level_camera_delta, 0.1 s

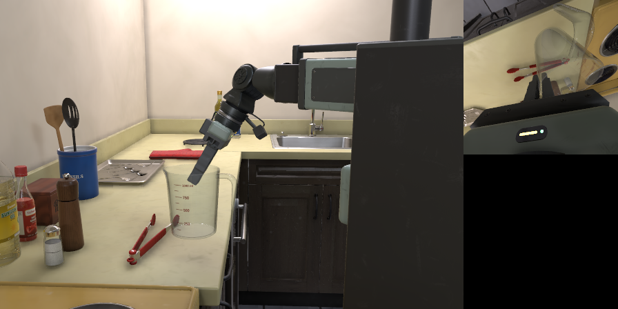R -87 245 973, -51 86 -2, -12 -9 -99, 8. Camera 410, 0 19 98, 100 0 0

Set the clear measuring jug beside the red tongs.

R500507500500500500492
